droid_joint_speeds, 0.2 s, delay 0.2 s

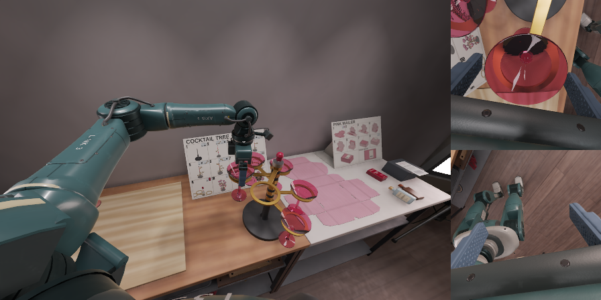R joints 145 72 -97 139 -43 106 -107, 215 -250 472, 0 0 -100, 0 -100 0, 110. L joints 96 36 -95 92 -85 88 -10, 495 159 300, 0 -1 -100, -91 -42 1, 110. Torso joints 495. Base. Head 25 34. Camera 109 38 661, 75 35 -56, 43 -90 0

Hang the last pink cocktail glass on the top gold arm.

[0.00, -0.02, 0.00, 0.00, 0.00, -0.01, 0.01, 0.00, 0.17, 0.18, -0.01, 0.12, 0.13, 0.10, 0.07, 0.00, 0.000, 0.000, 0.000, 0.00, 0.00, 0.00]
